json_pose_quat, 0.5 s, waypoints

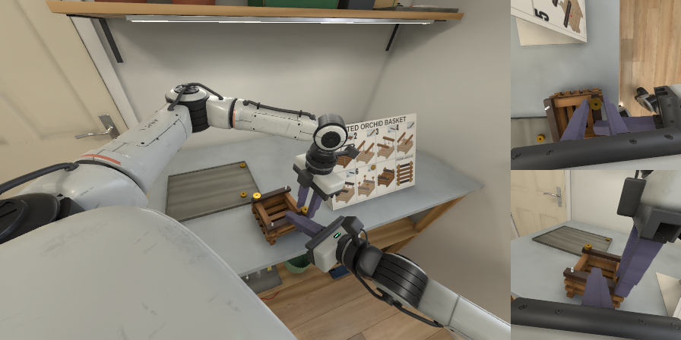R 417 184 100, 19 89 -41, 98 -21 0, 0. L 469 164 101, 0 0 -100, -38 -93 0, 34. Base. Head 43 40. Camera 132 58 526, 56 52 -64, 68 -73 0
{"right": {"position": [0.417, 0.184, 0.100], "rotation": [0.340, -0.652, -0.529, -0.424], "gripper": 0.000}, "left": {"position": [0.469, 0.164, 0.101], "rotation": [0.001, -0.981, 0.193, 0.001], "gripper": 0.034}, "base": [0.000, 0.000, 0.000], "head": [0.751, 0.699]}

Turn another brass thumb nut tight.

{"right": {"position": [0.417, 0.183, 0.095], "rotation": [0.336, -0.656, -0.530, -0.419]}, "left": {"position": [0.470, 0.165, 0.102], "rotation": [0.001, -0.926, -0.377, 0.001]}}
